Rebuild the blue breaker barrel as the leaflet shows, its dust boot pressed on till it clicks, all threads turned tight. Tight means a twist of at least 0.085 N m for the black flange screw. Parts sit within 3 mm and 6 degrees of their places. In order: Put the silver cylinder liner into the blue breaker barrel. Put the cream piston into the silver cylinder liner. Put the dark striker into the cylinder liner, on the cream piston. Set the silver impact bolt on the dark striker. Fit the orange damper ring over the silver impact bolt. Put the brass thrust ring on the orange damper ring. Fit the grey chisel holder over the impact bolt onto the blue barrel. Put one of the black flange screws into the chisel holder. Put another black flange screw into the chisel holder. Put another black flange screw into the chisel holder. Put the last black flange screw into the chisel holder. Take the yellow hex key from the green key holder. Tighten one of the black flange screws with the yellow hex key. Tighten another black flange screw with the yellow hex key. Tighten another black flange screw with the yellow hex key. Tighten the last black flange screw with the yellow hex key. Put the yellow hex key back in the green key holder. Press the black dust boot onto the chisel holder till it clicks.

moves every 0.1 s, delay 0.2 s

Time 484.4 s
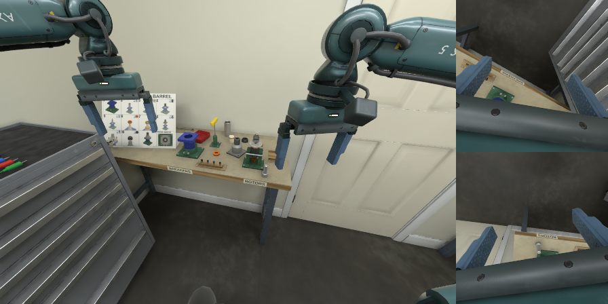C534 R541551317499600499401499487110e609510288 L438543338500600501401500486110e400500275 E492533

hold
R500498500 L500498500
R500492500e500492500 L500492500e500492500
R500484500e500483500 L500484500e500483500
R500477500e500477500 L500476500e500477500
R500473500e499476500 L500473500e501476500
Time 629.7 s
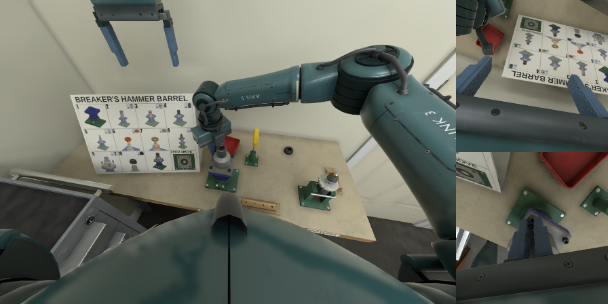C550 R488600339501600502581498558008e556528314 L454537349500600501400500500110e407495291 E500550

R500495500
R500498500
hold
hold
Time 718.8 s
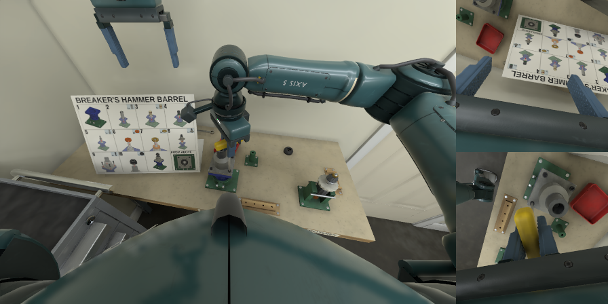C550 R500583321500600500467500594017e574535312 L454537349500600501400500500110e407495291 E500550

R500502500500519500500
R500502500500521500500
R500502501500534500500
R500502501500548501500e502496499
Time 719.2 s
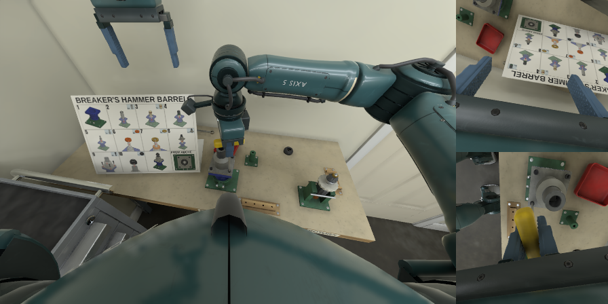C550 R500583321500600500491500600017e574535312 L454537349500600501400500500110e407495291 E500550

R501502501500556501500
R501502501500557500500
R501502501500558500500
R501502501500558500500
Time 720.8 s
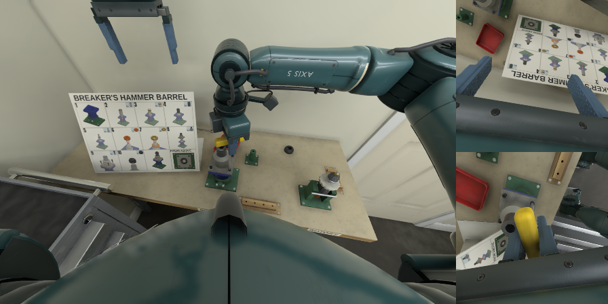C550 R502580321501600500531500405017e575528311 L454535349500600501400500500110e408494291 E500550

R499500501500446500500
R499500502500444499500
R498500501500444499500
R498500500500444500500
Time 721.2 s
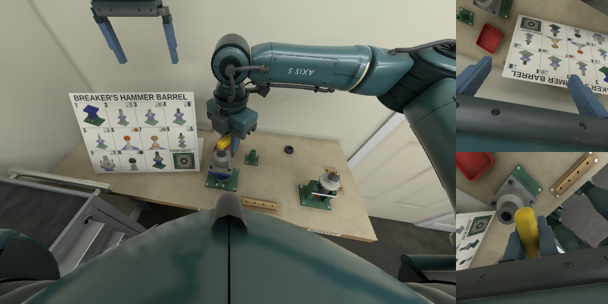C550 R501579322501600500590499456017e575529312 L454535349500600501400500500110e408494291 E500550

R498500500500443500500
R499500500500443500500
R499500499500444499500
R499500499500444499500e498500501
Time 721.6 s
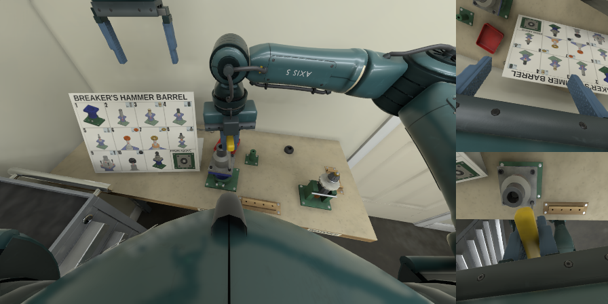C550 R501579322500600501593500536017e574531312 L454535349500600501400500500110e408494291 E500550

R498500499500444500500
R499500499500443500500
R500501499500443500500
R500499499500444499500
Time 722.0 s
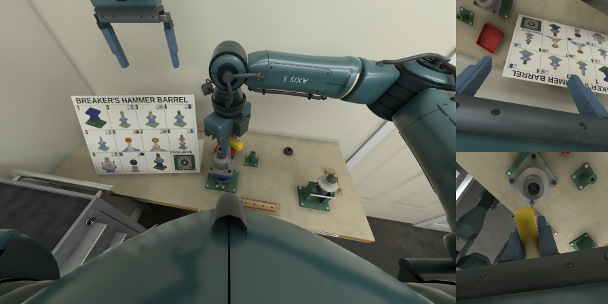C550 R500582321500600501547499588017e574534312 L454538349500600501400500500110e407495291 E500550

R500500498500443499500
R500500498499443499500
R500500499499444499500
R500500499500444500500
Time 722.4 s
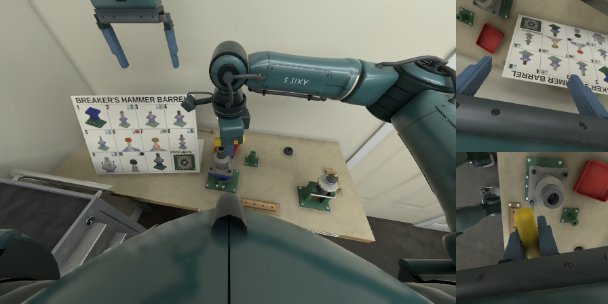C550 R500581321500600500459500591017e574535312 L454538349500600501400500500110e407495291 E500550

R501500499500443500500
R501499499500443500500
R501499499500444499500
R501500499500443499500
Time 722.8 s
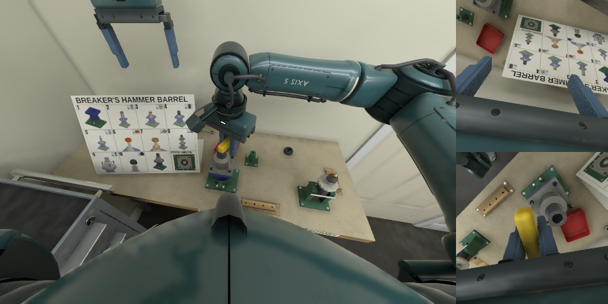C550 R501581320499600500409499542017e575536312 L454537349500600501400500500110e407495291 E500550

R502500500500443499500
R502500500499444499500
R502500501499444499500
R501500501500447500500
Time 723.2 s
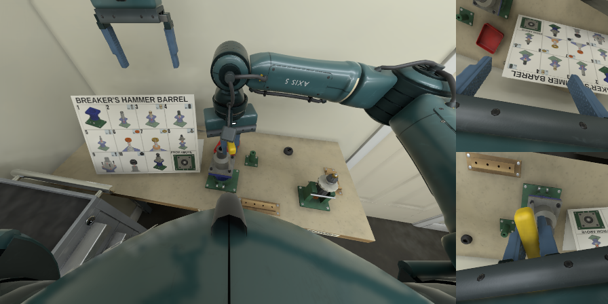C550 R501581320500600499412500453017e575536312 L454537349500600501400500500110e407495291 E500550

R501500501500466500500
R500500500
R500500500500498500500
hold
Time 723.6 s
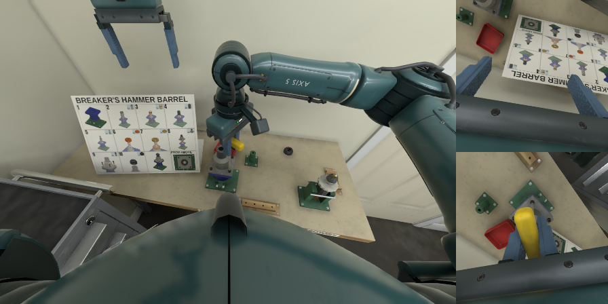C550 R502581320500600500437500422017e575537312 L454537349500600501400500500110e407495291 E500550

R500500500
hold
R500504500
R500508500500504500500
R500507499500523500500
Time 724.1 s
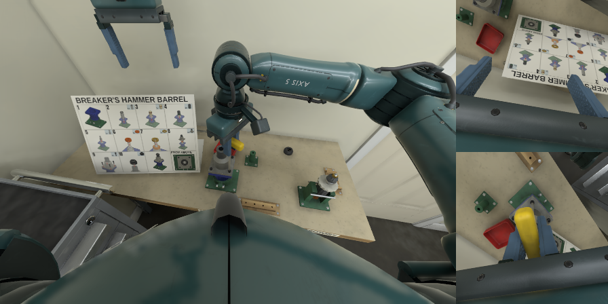C550 R502582320500600500437500423017e575537312 L454538349500600501400500500110e407495291 E500550

R499503499500543500500
R499502499500554500500
R499502499500556501500
R499502500500557501500
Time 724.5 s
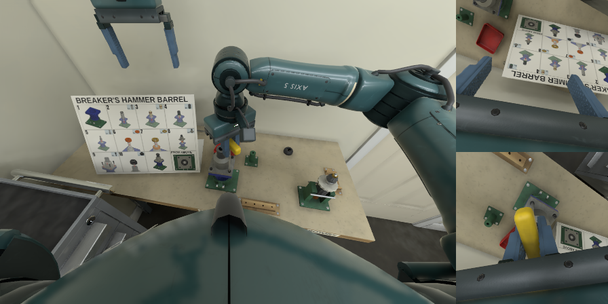C550 R501583320500600500407500463017e575538312 L454538349500600501400500500110e407495291 E500550

R499502500500557501500
R498502501500557501500
R499502501500557500500
R499502501500558501500
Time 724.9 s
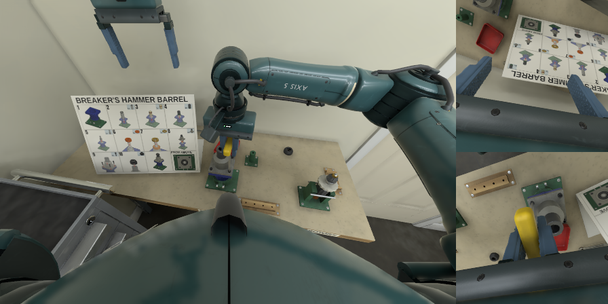C550 R501583320500600500409500542017e575538312 L454538349500600501400500500110e407495291 E500550

R499502501500557501500e500497500 Le501500500
R499502501500557501500
R499502501500557500500
R500502502500557500500
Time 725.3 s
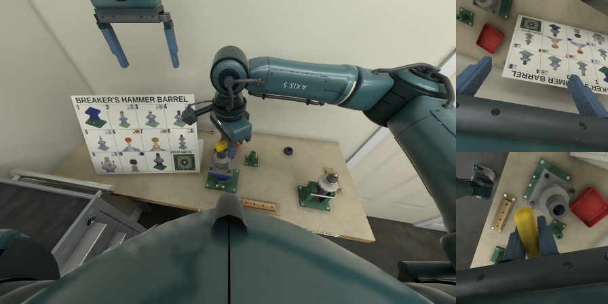C550 R500583321499600500468499595017e574537312 L454537349500600501400500500110e407495291 E500550

R500502502500557501500
R501502501500557501500
R501502501500557500500
R501502501500557500500
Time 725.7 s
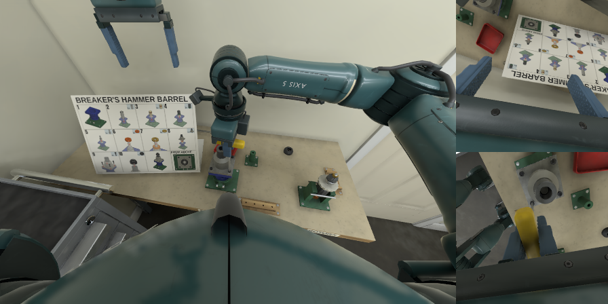C550 R500583321500600501556500583017e574536312 L454537349500600501400500500110e407495291 E500550

R501502501500558500500e499497500
R501502501500557500500
R502502501500557500500
R502502500500557500500
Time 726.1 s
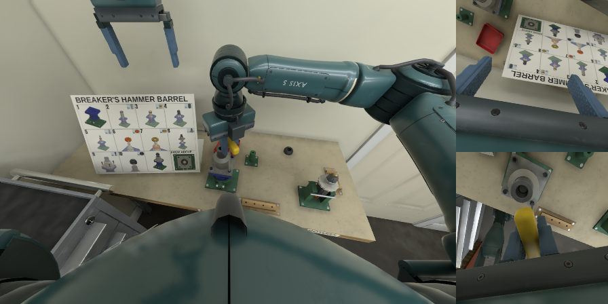C550 R501583322500600501597500526017e574535312 L454537349500600501400500500110e407495291 E500550

R502502500500557500500
R502502499500557500500
R502502499500557500500
R501502499500557500500e502495499
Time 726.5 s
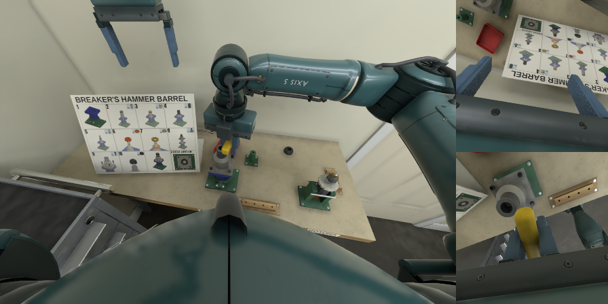C550 R501583322500600500585500447017e575535312 L454537349500600501400500500110e407494291 E500550

R501501499500554500500
R501498499500535500500
R500494500500510500500
R500493501500480500500
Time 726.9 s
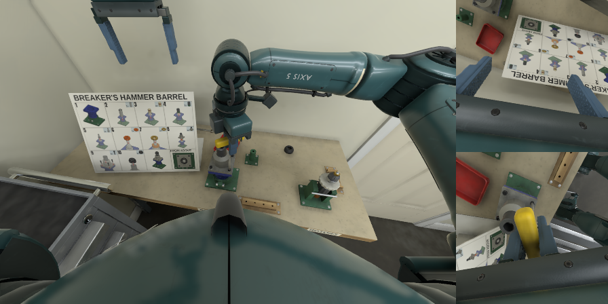C550 R502581321500600500530500405017e575531312 L454535349500600501400500500110e408494291 E500550

R499497501500457499500
R499500501500446499500
R499500501500444500500
R499500501500443500500
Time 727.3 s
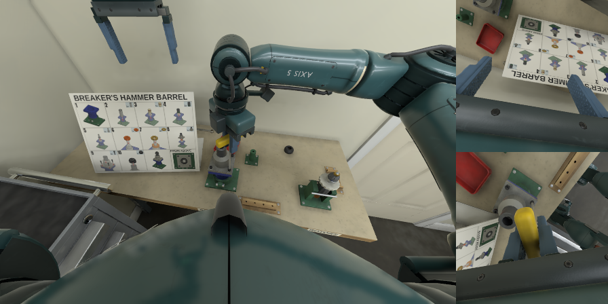C550 R501579321501600500579500439017e575531312 L454535349500600501400500500110e408494291 E500550

R499500500500444500500
R498500500500444499500
R498500500500443499500
R499500499500443500500
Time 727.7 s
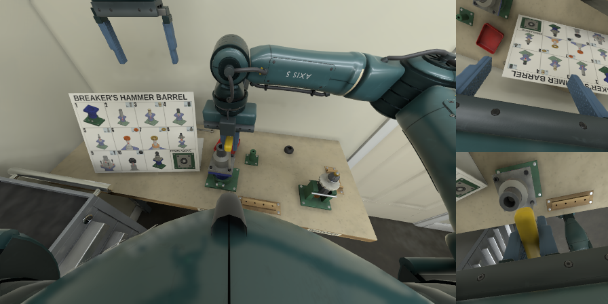C550 R501579322500600501600500505017e574533312 L454535349500600501400500500110e408494291 E500550

R499500499500444500500
R499500499500444500500
R499500499500443499500
R499500499500443499500
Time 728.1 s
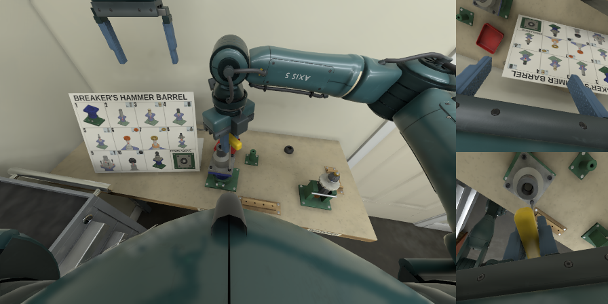C550 R501579321500600501565500576017e574534312 L454535349500600501400500500110e408494291 E500550

R499500499500443499500
R500500498499444500500
R500500498499444500500
R501500499500444500500
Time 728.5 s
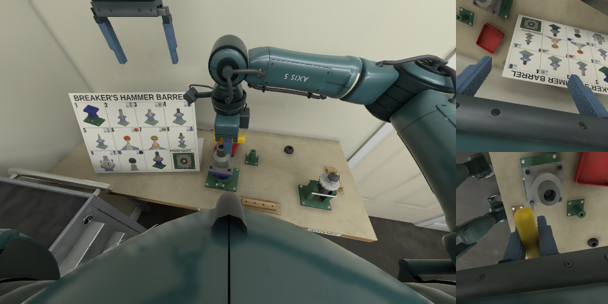C550 R500579321500600500488500599017e574535312 L454535349500600501400500500110e408494291 E500550

R501500499500443499500
R501500499500443499500
R501499499500443500500
R501499500500444500500
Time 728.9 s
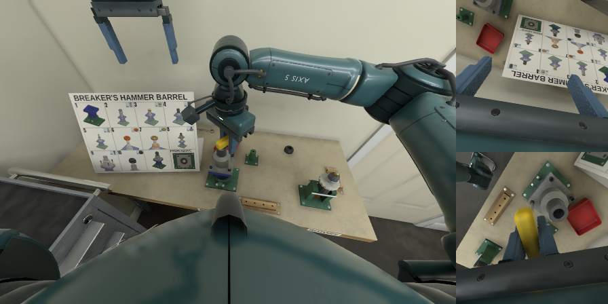C550 R501579320500600500414500551017e574536312 L454535349500600501400500500110e408494291 E500550

R502500500500444499500
R501501500500443499500
R501500500500443500500
R501500500500444500500
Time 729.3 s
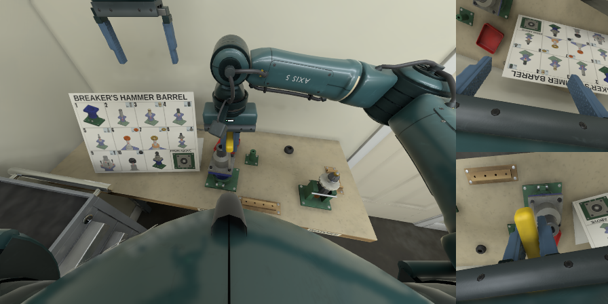C550 R501579320500600500404500472017e574536312 L454535349500600501400500500110e408494291 E500550

R502500500500447499500
R501500501500466499500
R500500501500487500500
R500500500500498500500
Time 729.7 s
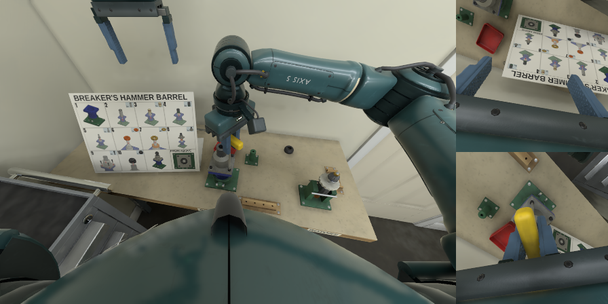C550 R502579320500600500435500424017e575537312 L454535349500600501400500500110e408494291 E500550

hold
hold
R500504500
R500507500500503500500
R500506500500522500500
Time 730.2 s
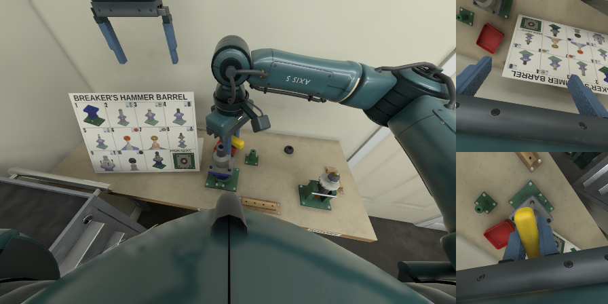C550 R502580320500600500437500422017e575537312 L454535349500600501400500500110e408494291 E500550

R499502499500543500500
R499502499500554500500
R499502500500557501500
R499502500500557501500
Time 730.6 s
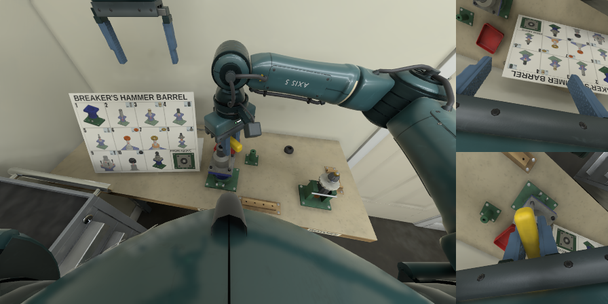C550 R501581320500600500408500462017e574538312 L454535349500600501400500500110e408494291 E500550

R499502500500557501500
R499502500500557500500
R499502501500557500500
R499502501500557500500
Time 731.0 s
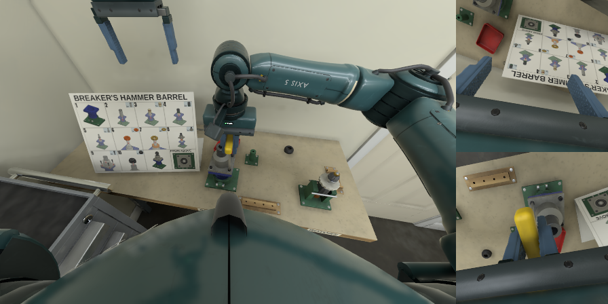C550 R501581320500600500405500532017e574538312 L454535349500600501400500500110e408494291 E500550

R499502501500558500500
R500502501500557500500e500497501
R500502501500557500500
R500502501500557500500
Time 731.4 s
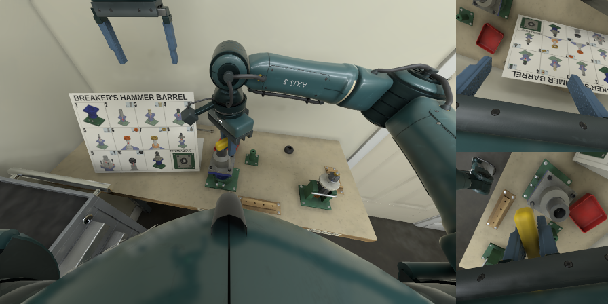C550 R500581321500600500468500595017e574537312 L454535349500600501400500500110e408494291 E500550

R500502501500557500500
R501502501500557500500
R501502501500557500500
R501502501500557500500
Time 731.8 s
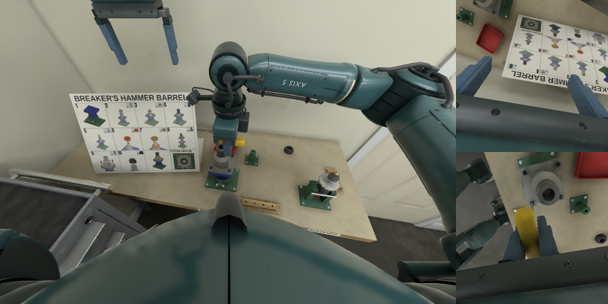C550 R500582321500600501537499593017e574537312 L454536349500600501400500500110e407494291 E500550

R502502501500558500500e500497500
R502502500500557500500
R502502500500557500500
R502502500500556500500
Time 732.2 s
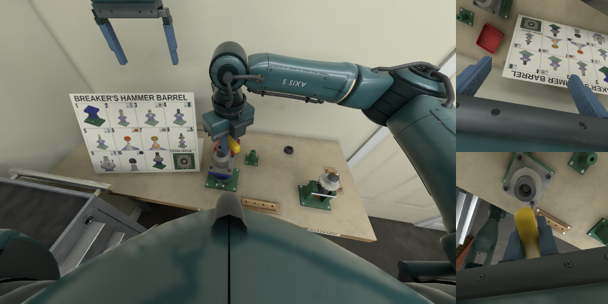C550 R501582322500600501597500526017e574537312 L454536349500600501400500500110e407494291 E500550

R502502500500557500500
R502502499500557500500e501497499
R501502499500557500500
R501502499499556500500
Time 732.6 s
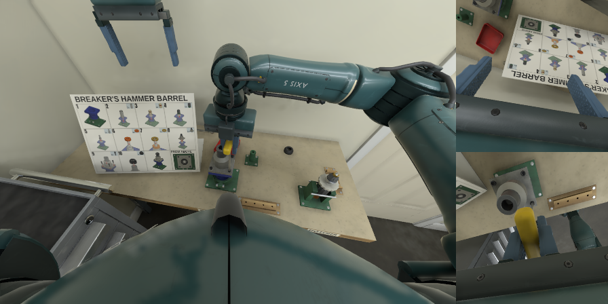C550 R501581321500600501585500447017e575535312 L454535349500600501400500500110e408494291 E500550

R501501499499552500500
R501497499500534500500
R500494500500510500500
R500494500499480500500
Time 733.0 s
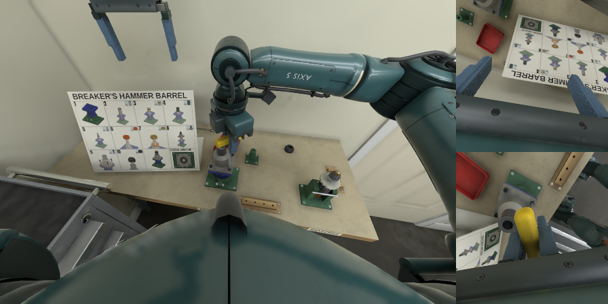C550 R502580321501600500532500405017e575533312 L454534349500600501400500500110e408493291 E500550

R499497501499457500500
R499499501500446500500
R499500501501444500500
R499500500500444500500
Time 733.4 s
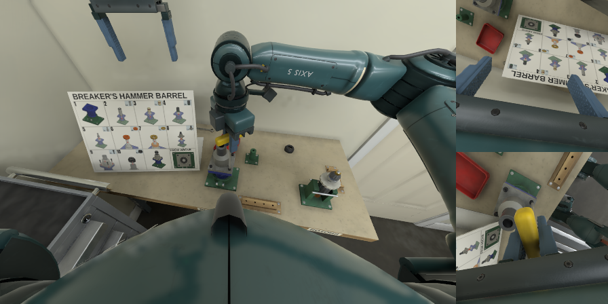C550 R502578321500600500573499432017e575533312 L454534349500600501400500500110e408493291 E500550

R499500500500443499500
R499500500500443499500
R498500500500443500500
R498500500500444500500
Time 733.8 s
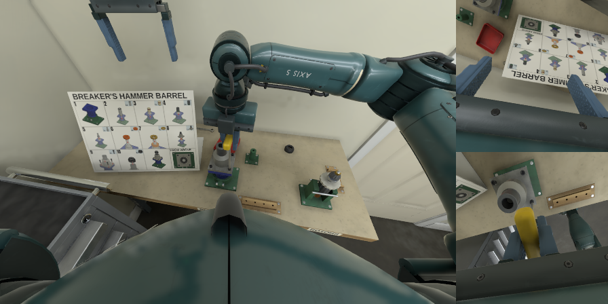C550 R501578321501600500600499497017e574534312 L454534349500600501400500500110e408494291 E500550

R499500499500444500500
R499500499500444500500
R499500499500443500500
R499500499500444500500
